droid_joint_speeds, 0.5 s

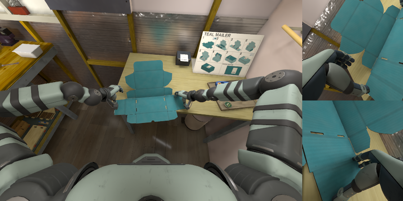R joints 107 34 22 97 -5 8 -66, 529 -200 870, 2 2 -100, 83 56 3, 81, tips 11 -14 102, 17 87 105, 3 97 104, -10 84 102. L joints 109 60 61 129 41 33 -50, 474 190 1001, 13 -5 -99, -95 28 -14, 63, tips 12 -2 104, 18 -77 105, 3 -78 105, -10 -78 102. Torso joints 806. Base. Head 0 58. Camera 120 3 1525, 53 0 -85, 0 -100 0

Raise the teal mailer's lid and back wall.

[0.03, 0.07, -0.01, 0.07, -0.09, 0.06, -0.08, 0.27, 0.002, 0.021, 0.002, 0.000, -0.011, 0.002, 0.000, -0.008, 0.000, 0.000, 0.004, 0.000, -0.46, 0.13, -0.10, 0.03, -0.68, 0.32, -0.62, 0.21, 0.000, 0.000, 0.000, 0.000, 0.000, 0.000, 0.000, 0.000, 0.000, 0.000, 0.000, 0.000, 0.001, 0.000, 0.000, -0.002, 0.00, 0.00]
